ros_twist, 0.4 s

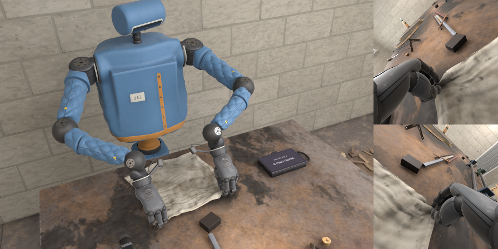R 659 -142 15, -1 0 -100, 99 14 -1, 3, tips 18 41 120, 25 61 123, 6 59 123, -13 41 58. L 624 128 15, -1 -1 -100, -99 -14 1, 2, tips 18 -41 120, 25 -61 123, 6 -59 122, -13 -41 57. Camera 1427 -300 873, -80 29 -53, 37 93 -5

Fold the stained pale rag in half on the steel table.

right_twist: {linear: {x: -0.004, y: -0.001, z: 0.000}, angular: {x: 0.00, y: 0.00, z: 0.00}}
right_gripper: {position: 0.000}
right_thumb: {thumb_x: 0.001, thumb_y: 0.002, thumb_z: 0.000}
right_index: {index_x: 0.000, index_y: -0.006, index_z: 0.000}
right_middle: {middle_x: 0.000, middle_y: -0.007, middle_z: 0.000}
right_ring: {ring_x: 0.000, ring_y: 0.004, ring_z: -0.001}
left_twist: {linear: {x: -0.005, y: 0.000, z: 0.001}, angular: {x: 0.00, y: 0.00, z: 0.00}}
left_gripper: {position: 0.000}
left_thumb: {thumb_x: 0.000, thumb_y: -0.003, thumb_z: -0.001}
left_index: {index_x: 0.000, index_y: 0.004, index_z: 0.000}
left_middle: {middle_x: 0.000, middle_y: 0.003, middle_z: -0.001}
left_ring: {ring_x: 0.000, ring_y: -0.002, ring_z: -0.002}
